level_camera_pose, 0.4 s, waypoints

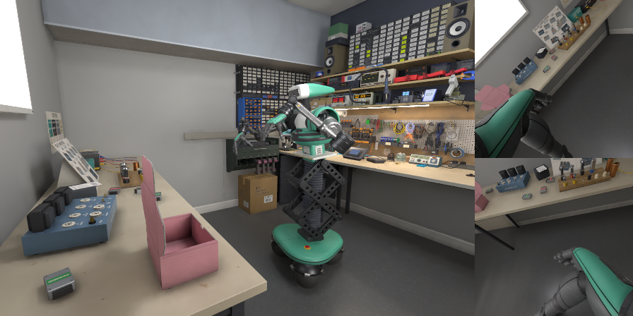R 43 200 1552, 45 68 -58, -89 40 -22, 96, tips 15 -12 123, 21 106 124, 4 106 125, -13 107 122, -28 104 102. L 189 103 1234, 0 100 0, 97 0 25, 96, tips 15 12 123, 21 -106 124, 4 -106 125, -13 -107 122, -28 -104 102. Base. Camera 371, 0 17 99, 100 1 0
R511550638545568442411540478096t500500500i500500500m500500500r500500500l500500500 L547526559500600500597500525096t500500500i500500500m500500500r500500500l500500500 B500500500

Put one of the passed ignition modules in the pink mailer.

R508539623540494409449581472096
